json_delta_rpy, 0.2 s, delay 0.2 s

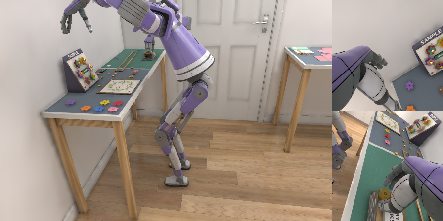R 267 -489 872, 1 0 -100, 33 94 1, 31, tips 15 24 124, 23 70 125, 6 70 125, -10 40 66. L 398 325 1180, 0 0 -100, -100 0 0, 96, tips 15 12 123, 21 -106 124, 4 -106 125, -13 -107 122. Base. Camera -210 1368 1346, 17 -86 -48, -98 -17 -5

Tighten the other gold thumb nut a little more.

{"right": {"thumb": {"thumb_x": 0.0, "thumb_y": 1.0, "thumb_z": 0.0}}}
